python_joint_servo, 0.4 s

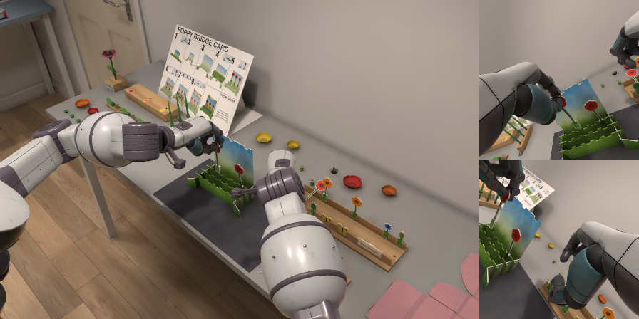R joints 114 34 -74 104 59 -46 28, 814 97 142, 26 28 -92, 61 69 38, 18, tips 24 32 133, 25 85 135, 8 55 92. L joints 95 55 -47 136 24 -106 72, 699 269 187, 38 16 -91, -84 -35 -41, 0, tips 27 -75 142, 31 -90 155, 8 -54 93. Torso joints 290. Base. Camera 322 -577 922, 37 67 -64, 85 -52 -4
right.servo_j([1.996, 0.592, -1.299, 1.814, 1.026, -0.799, 0.481])
right.gripper.move(0.018)
right.move_thumb(0.024, 0.032, 0.133)
right.move_index(0.025, 0.085, 0.135)
right.move_middle(0.008, 0.055, 0.092)
left.servo_j([1.653, 0.967, -0.818, 2.367, 0.425, -1.857, 1.249])
left.gripper.move(0.000)
left.move_thumb(0.027, -0.075, 0.142)
left.move_index(0.031, -0.090, 0.155)
left.move_middle(0.008, -0.054, 0.093)
torso.move(0.290)
base.move(0.000, 0.000, 0.000)

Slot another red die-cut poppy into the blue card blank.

right.servo_j([1.996, 0.592, -1.298, 1.815, 1.027, -0.800, 0.482])
right.move_thumb(0.024, 0.031, 0.133)
right.move_index(0.026, 0.084, 0.136)
right.move_middle(0.008, 0.055, 0.093)
left.servo_j([1.593, 0.960, -0.882, 2.300, 0.294, -1.814, 1.312])
left.move_thumb(0.027, -0.078, 0.140)
left.move_index(0.030, -0.087, 0.155)
